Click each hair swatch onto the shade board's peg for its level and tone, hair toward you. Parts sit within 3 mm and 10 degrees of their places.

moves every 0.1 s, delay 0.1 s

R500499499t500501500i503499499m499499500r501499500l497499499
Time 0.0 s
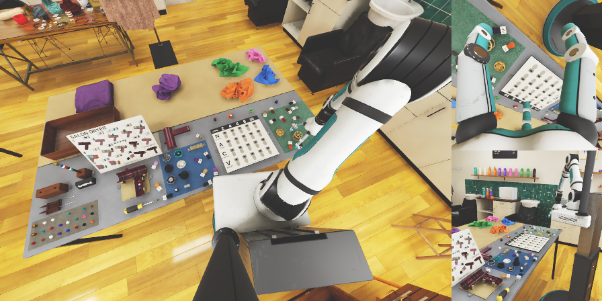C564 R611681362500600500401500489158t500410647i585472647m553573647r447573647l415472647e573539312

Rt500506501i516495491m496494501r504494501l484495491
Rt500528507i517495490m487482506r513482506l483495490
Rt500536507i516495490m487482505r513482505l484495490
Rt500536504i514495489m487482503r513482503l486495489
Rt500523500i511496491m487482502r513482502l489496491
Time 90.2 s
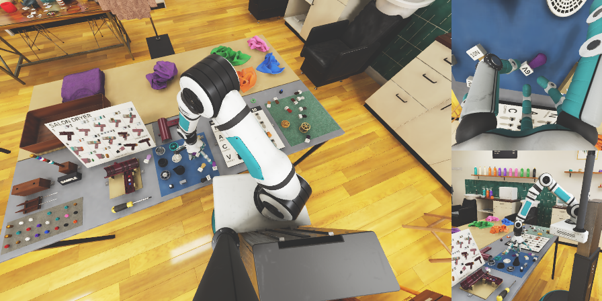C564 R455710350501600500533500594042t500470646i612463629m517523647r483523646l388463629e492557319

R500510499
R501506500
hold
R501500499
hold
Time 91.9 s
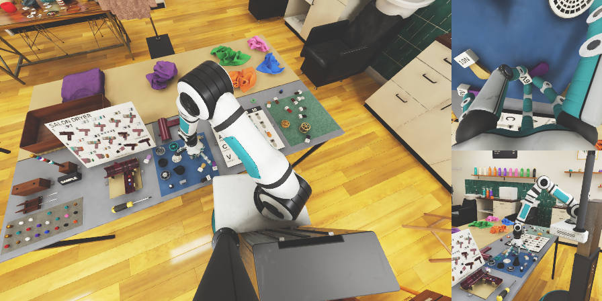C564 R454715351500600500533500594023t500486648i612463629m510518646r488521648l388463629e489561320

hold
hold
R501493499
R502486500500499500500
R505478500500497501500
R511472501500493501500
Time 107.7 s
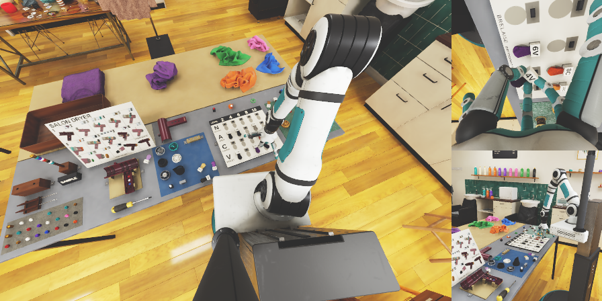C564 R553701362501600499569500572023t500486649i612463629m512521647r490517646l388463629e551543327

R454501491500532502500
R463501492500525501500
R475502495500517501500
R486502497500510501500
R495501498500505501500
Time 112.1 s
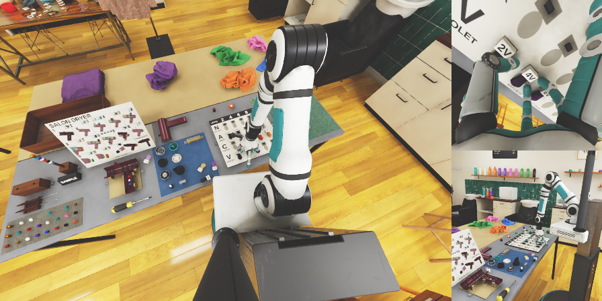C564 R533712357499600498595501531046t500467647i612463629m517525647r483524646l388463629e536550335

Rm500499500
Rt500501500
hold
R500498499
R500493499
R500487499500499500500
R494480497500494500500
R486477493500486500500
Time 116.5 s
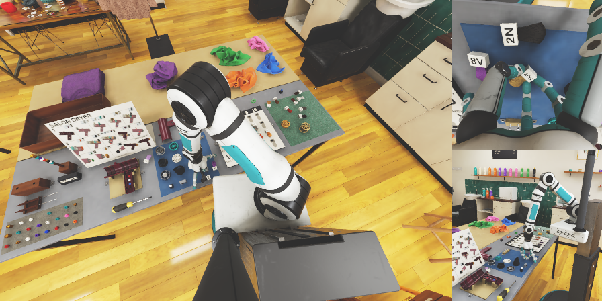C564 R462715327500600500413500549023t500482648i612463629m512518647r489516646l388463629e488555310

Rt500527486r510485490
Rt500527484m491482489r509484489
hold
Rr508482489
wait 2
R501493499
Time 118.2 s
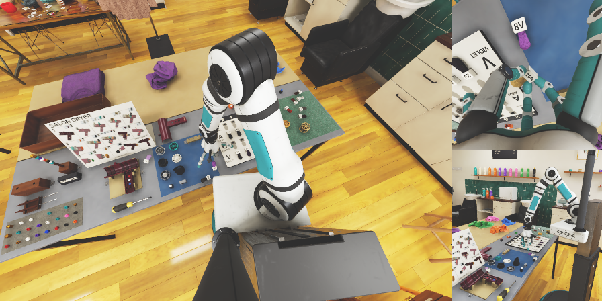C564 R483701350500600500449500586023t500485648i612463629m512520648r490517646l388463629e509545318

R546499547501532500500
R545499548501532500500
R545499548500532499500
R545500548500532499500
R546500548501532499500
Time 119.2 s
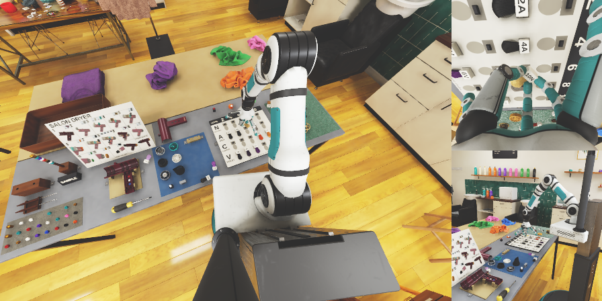C564 R531701402500600500563500578023t500485648i612463629m512520648r490517646l388463629e537556341

R544500546501531499500
R538500539501527500500
R530500531501521500500
R520501520501514499500
R512502511501508499500
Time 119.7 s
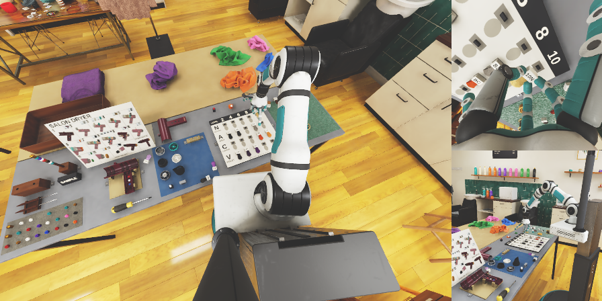C564 R552701425500600500593501536023t500485648i612463629m512520648r490517646l388463629e548569350

R505502505500504500500
R502500501500501500500
hold
hold
hold
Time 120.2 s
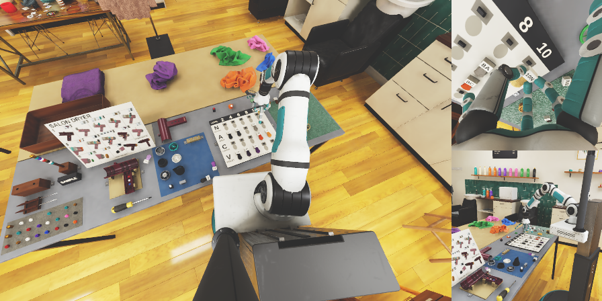C564 R555702428500600500596500529023t500485648i612463629m512520648r490517646l388463629e549572351

hold
hold
R500499499
R499499499
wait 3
R501506500
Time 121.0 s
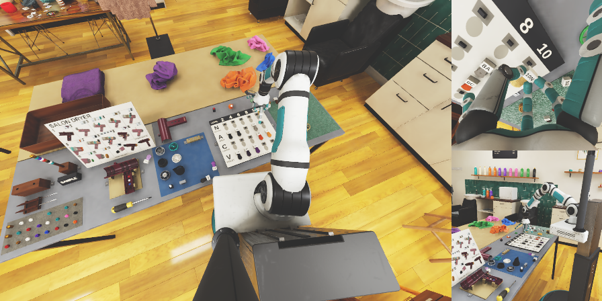C564 R555702428500600500596500529023t500485648i612463629m512520648r490517646l388463629e549572351

R500514500
R500517499499500500500
R500513499
R501509499
R501506499
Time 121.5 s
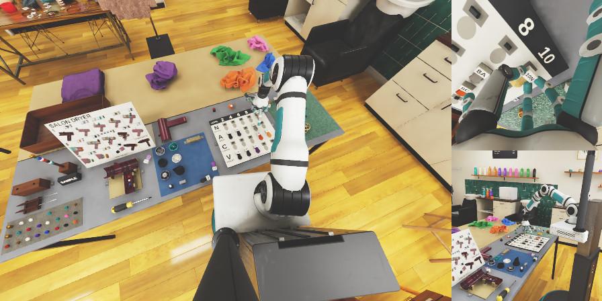C564 R555709428500600499596500529023t500485648i612463629m512520648r490517646l388463629e549577354

R500505499
R500505499
R500507499
R500510499
R500512499
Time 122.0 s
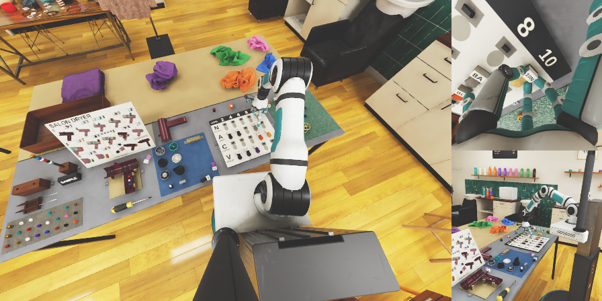C564 R555712429500600499596500529023t500486648i612463629m512521647r490517646l388463629e549580355

R500516499
R500516499
R500513499
R500507499
R500501499
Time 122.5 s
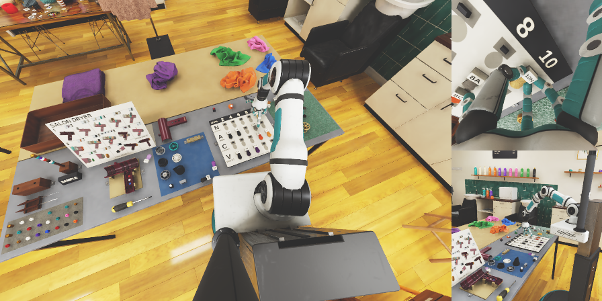C564 R555713430501600500596499529022t500485648i612463629m511520646r490517645l388463629e549581357

R500498499
R500496499
hold
hold
hold
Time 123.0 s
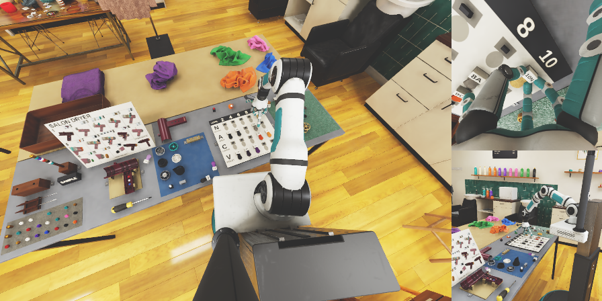C564 R555712428501600499596500529023t500486648i612463629m511521647r490518646l388463629e549580355

R500497499t500497497m504506500r495507499
Rt500488498m506508500
Rt500488498m505507499r495507499
Rt500487497m504505500r494508500
Rt500488500m501499500r497502501
Rt500494501m500496500r499499502
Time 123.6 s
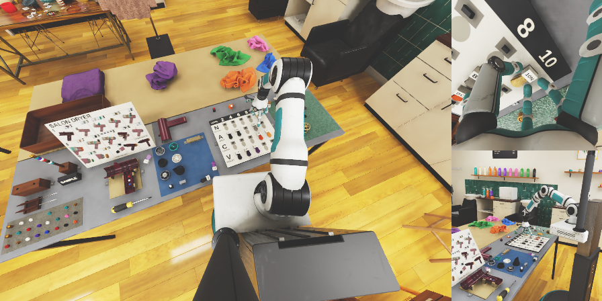C564 R555712428500600499596500529042t500474645i612463629m516528646r485525645l388463629e549579355

Rt500498502
Rt500502501m500497500
Rm500498500
Rr500499500
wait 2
R500493499
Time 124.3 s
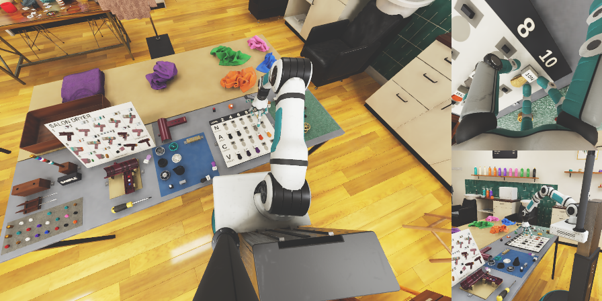C564 R555712428500600499596500529043t500469646i612463629m516523647r484523647l388463629e549579355

R500487499
R501481499
R501479499
R501480499
R500485499
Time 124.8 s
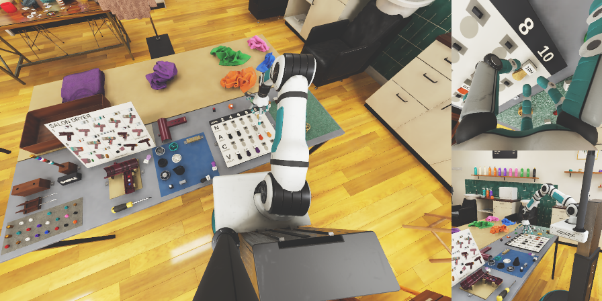C564 R555705428500600499596500529043t500469646i612463629m516523647r484523647l388463629e549574352

R500492499
hold
hold
hold
Ri496502503l504502503
Ri483506512l517506512
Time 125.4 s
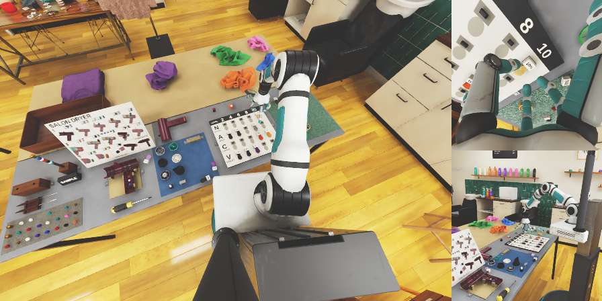C564 R555701428500600499596500529043t500469646i612464629m516523647r484523647l388464629e549572351

Ri481506513l519506513
Ri481506511l519506511
Ri480506509l520506509
Ri479507508l521507508
Ri479507506l521507506
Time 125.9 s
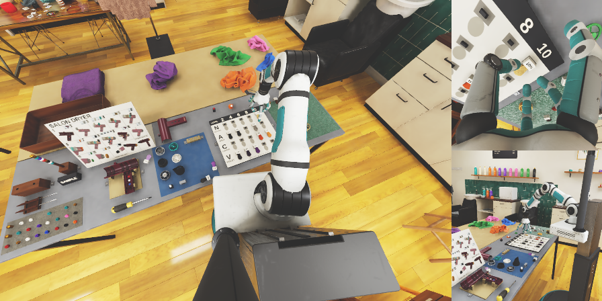C564 R555701428500600499596500529043t500469646i586472645m516523647r484523647l414472645e549572351

Ri483506504l521507505
Ri488504501l521507503
Ri491503500l521507501
Ri492502499l521507500
Ri493502499l520507498
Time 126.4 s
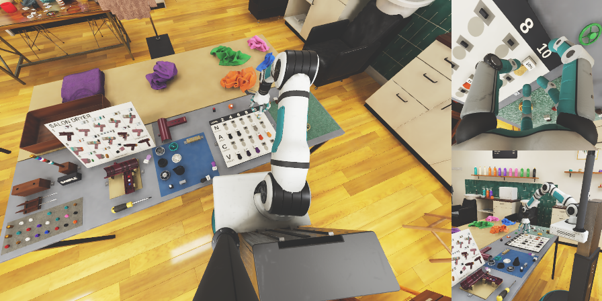C564 R555701428500600499596500529043t500469646i564479649m516523647r484523647l446482651e549572351

R499498499i493502498l516505497
R492498495500501500500i493502498l512504496
R482498490i494502498l507502497
R470498484501502500500
R459499478500502500500
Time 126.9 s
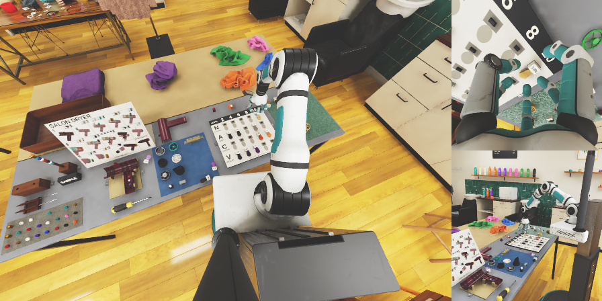C564 R549701426500600499596500528043t500469646i553483647m516523647r484523647l466489647e547570350

R449499473500503500500
R443499471500503500500
R441499470500503501500
R442499469500503501500
R442499469500504500500
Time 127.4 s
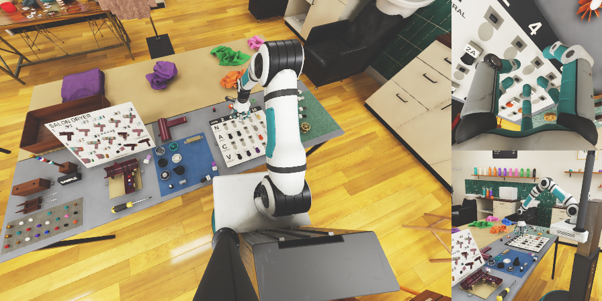C564 R523701413500600499597500523043t500469646i552483646m516523647r484523647l467489647e533562345

R442499470500504500500
R442499469500503501500
R442499469500503501500
R442499470500503501500
R442499470499503501500
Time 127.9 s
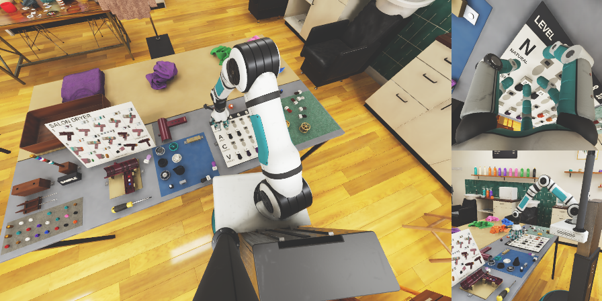C564 R488701395501600500599499516043t500469646i552483646m516523647r484523647l467489647e516558337

R442499469499503501500
R442499469500504501500
R442499469500504501500
R442499470500503500500
R442499470500503500500
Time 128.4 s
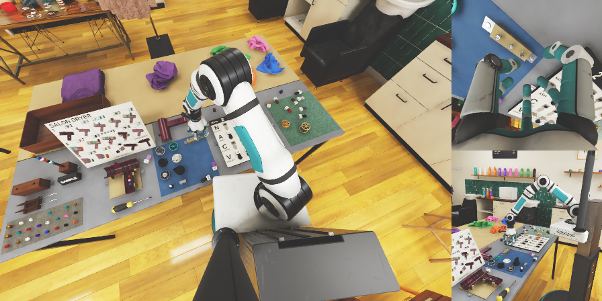C564 R456701378500600500600500509043t500469646i552483646m516523647r484523647l467489647e500559329

R442499470500503501500
R442499469500503501500
R442498470500503501500
R442499470500504501500
R442499470500504501500
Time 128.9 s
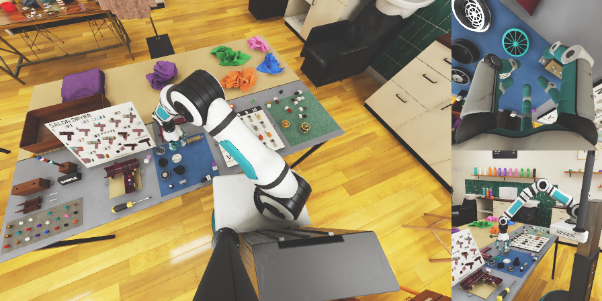C564 R424701362501600500600499503043t500469646i552483646m516523647r484523647l467489647e485566319

R442499469500503501500
R442498469500503501500
R442499470500503501500
R443500471500503501500
R452502474500503501500
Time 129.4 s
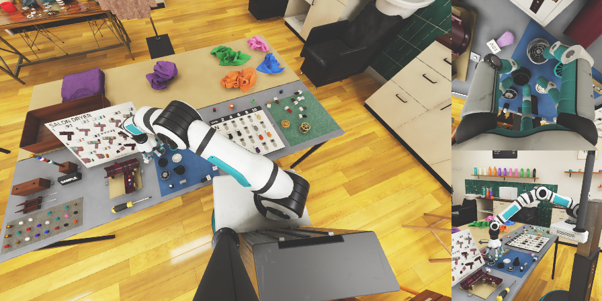C564 R392701346500600500600500497043t500469646i552483646m516523647r484523647l467489647e471579310

R463503479
R476504486500501501500
R487505492
R495503497
hold
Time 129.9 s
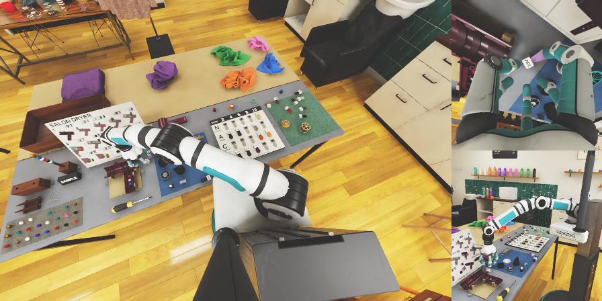C564 R377704338500600500600500494043t500469646i552483646m516523647r484523647l467489647e463595305

hold
R502499499500501500500
hold
R501499499500500500500
hold
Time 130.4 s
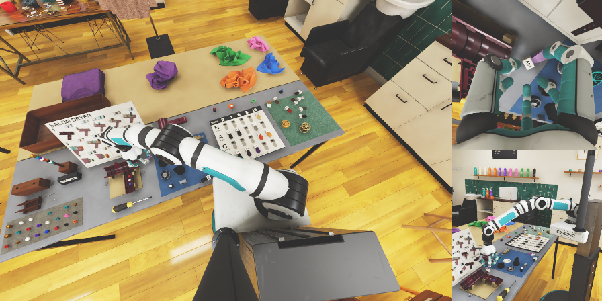C564 R377704338500600500600500493043t500469646i552483646m516523647r484523647l467489647e463596305

hold
hold
hold
R502498499
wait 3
R505507502500505500500
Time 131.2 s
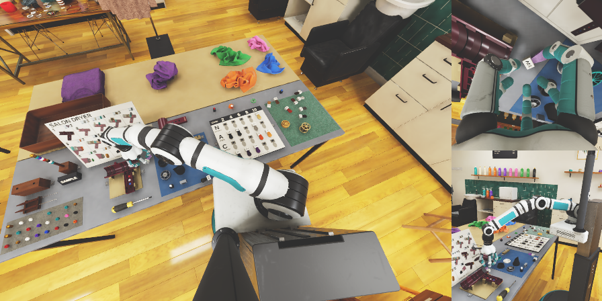C564 R377704338500600500600500494043t500469646i552483646m516523647r484523647l467489647e463596305

R508516505500510500500
R508520505500510500500
R506519502500507500500
R504515500
R502510500
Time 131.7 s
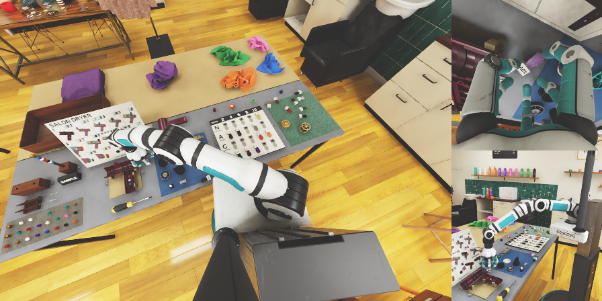C564 R379712340500600500598500481043t500469646i552483646m516523647r484523647l467489647e463600306

R501505500
R501503499
R501500499
hold
hold
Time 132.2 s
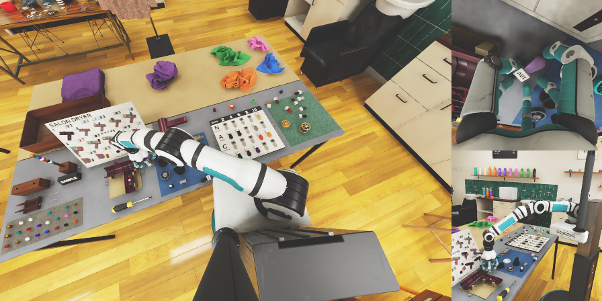C564 R379716340500600500598500480043t500469646i552483646m516523647r484523647l467489647e463603307

Rt500513502m495492501r505492501
Rt500519498m492488496r508488496
Rt500521496m491487495r509487495
Rt500525489m490486492r511485491
Rt500525489m490486491r511485490
Rt500525488m490485490
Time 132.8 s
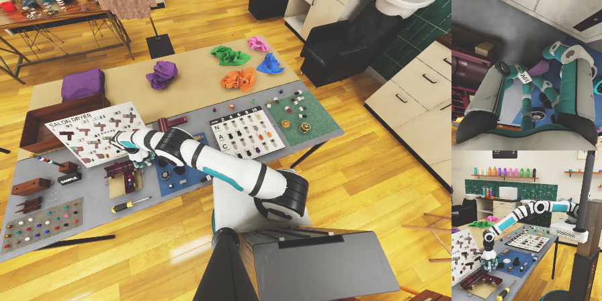C564 R379716340500600500598500480023t500482648i552483646m511516645r487518647l467489647e463603307

Rt500527485r510483489
Rt500526485
Rm491483489
hold
hold
R502493499
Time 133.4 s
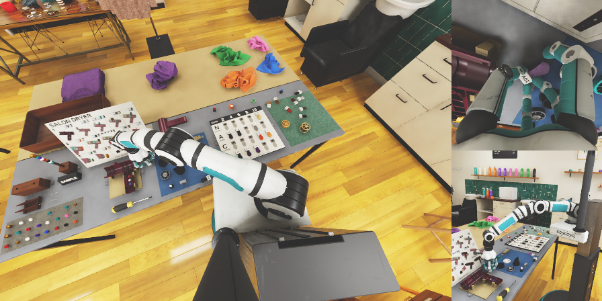C564 R379716340500600500598500480023t500485649i552483646m510517646r487520647l467489647e463603307

R502486499
R504477500500499501500
R510472501500496500500
R524472503500487500500
R540477506500479500500
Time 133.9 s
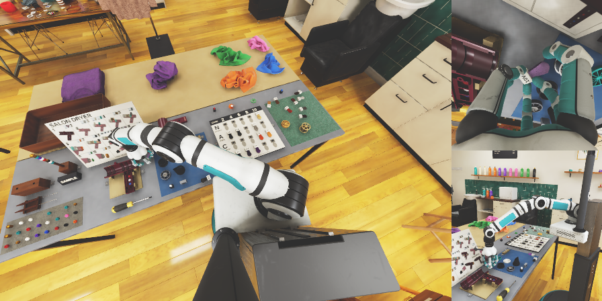C564 R381707340500600500599500483023t500485649i552483646m510517646r487520647l467489647e464594307

R553485508500472500500
R560492509500468500500
R563497510500466500500
R564499510500465500500
R564500510500465499500
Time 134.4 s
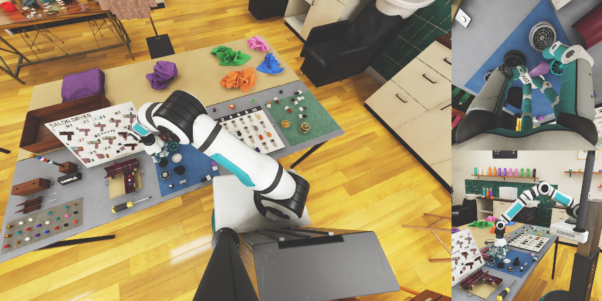C564 R408701345499600500594501534023t500485649i552483646m510517646r487520647l467489647e476569310

R563499510500465499500
R563499510500465499500
R564499510500466499500
R563499510500466499500
R563499509500465499500
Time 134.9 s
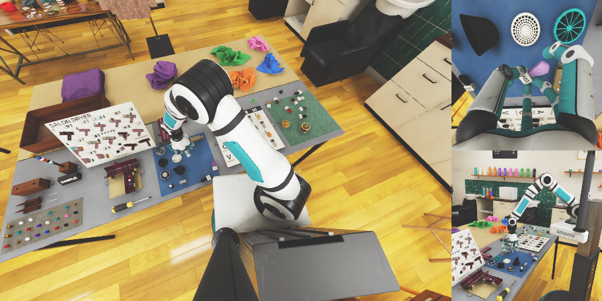C564 R442701351500600499554501584023t500485649i552483646m510517646r487520647l467489647e491556315

R563499509500465499500
R563499510500465499500
R563499510500465499500
R563499510500465499500
R563499510500465499500
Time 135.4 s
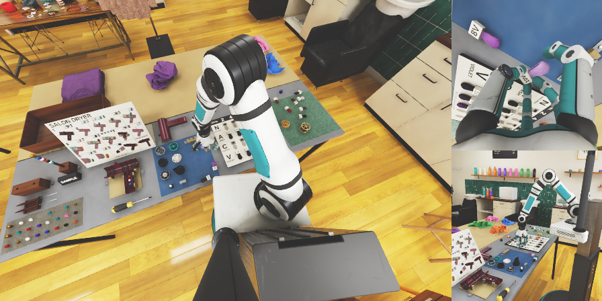C564 R476701357501600499492501600023t500485649i552483646m510517646r487520647l467489647e506548320

R563499510500465499500
R563499510500466499500
R563499510500466499500
R563500510500465499500
R563500511501465499500
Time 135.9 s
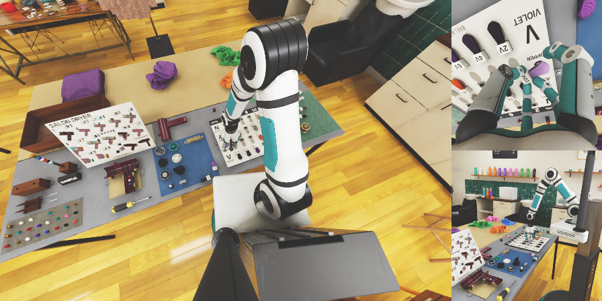C564 R510701363501600499434501575023t500485649i552483646m510517646r487520647l467489647e524544326

R562499510501466499500
R561498510501467499500
R559499510501467498500
R558499511501468498500
R558499511500468499500
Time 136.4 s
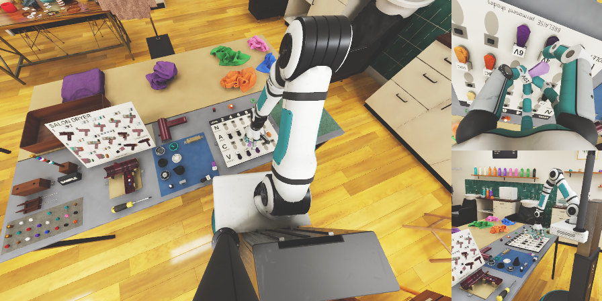C564 R539701368501600501404501527023t500485649i552483646m510517646r487520647l467489647e542544329

R558499510500468499500
R554500509501471499500
R546501508501475499500
R535502506500481499500
R523502504500487499500
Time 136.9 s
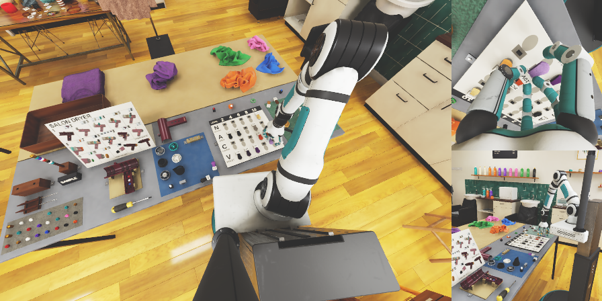C564 R571701374501600503406502467023t500485649i552483646m510517646r487520647l467489647e559546329

R512502502501493499500
hold
R501499499
hold
R500499499500500500500
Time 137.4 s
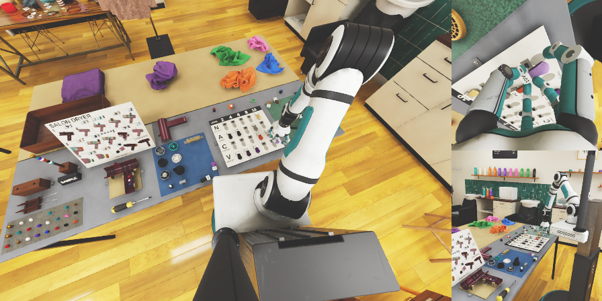C564 R577702375501600504411503455023t500485649i552483646m510517646r487520647l467489647e562548330

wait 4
R500500499
R499500500
hold
R500499499
hold
hold
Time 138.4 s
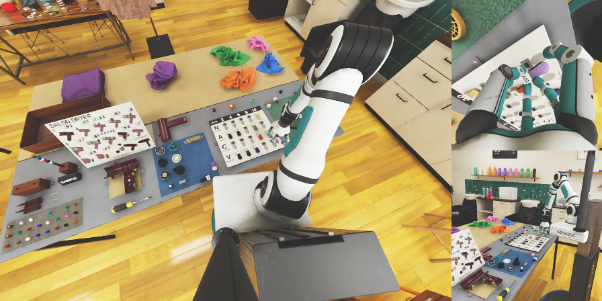C564 R577702375501600504411503455023t500485649i552483646m510517646r487520647l467489647e562548330

Ri517495500l484495501
Ri520494499l479493503
Ri521493498l479493503
Ri521493495l479493500
Ri520493494l479493498
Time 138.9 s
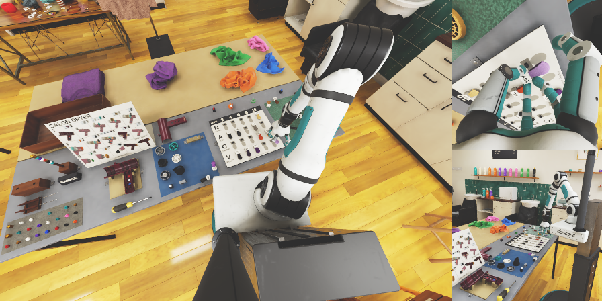C564 R577702375501600504411503455023t500485649i572477646m510517646r487520647l447483650e562548330

Ri520493492l479493497
Ri517495493l479493495
Ri513496495l479493494
Ri509497496l480493492
Ri508497496l480494490
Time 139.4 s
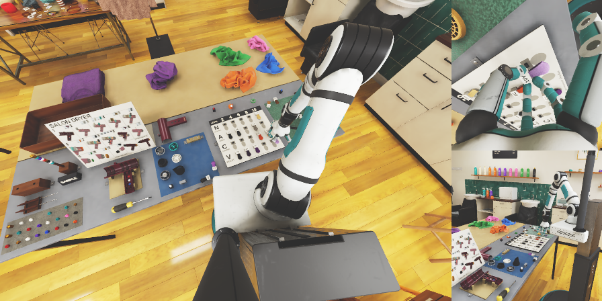C564 R577702375501600504411503455023t500485649i599468637m510517646r487520647l416472644e562548330

hold
hold
hold
hold
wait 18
R500507499
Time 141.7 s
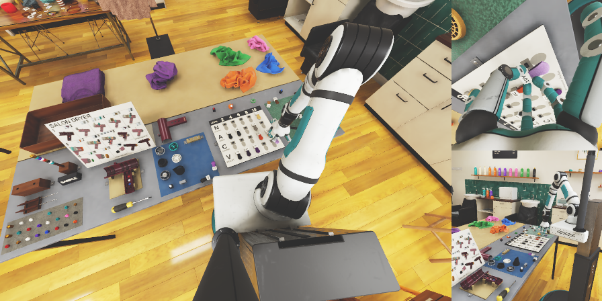C564 R577702375501600504411503455023t500485649i605466633m510517646r487520647l399468635e562548330

R500515499
R500517499501499500500
R501514499
R501509498
R500506499
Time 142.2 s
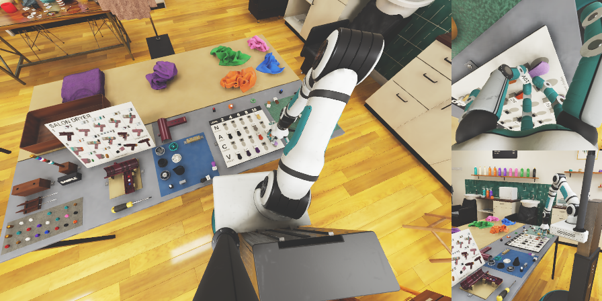C564 R577708375501600504411503455023t500485649i605466633m510517646r487520647l399468635e564552334

R500505500
R500505500
R500507499
R500510499
R500513499
